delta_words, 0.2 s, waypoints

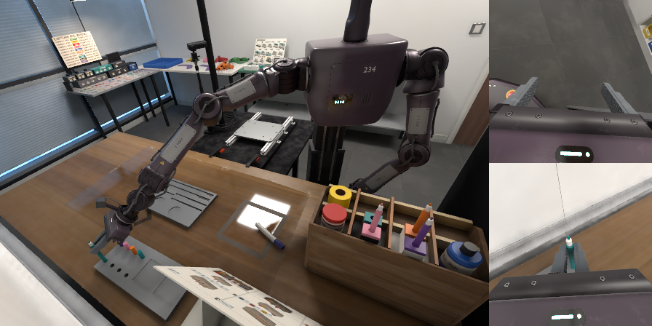R -529 584 404, -74 50 -45, -52 0 85, 11. L 622 961 834, 68 72 14, 54 -36 -77, 110. Base. Camera 1576, -6 60 80, 100 10 0

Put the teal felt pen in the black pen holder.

R right 0 close 11 L right 0 B500500500
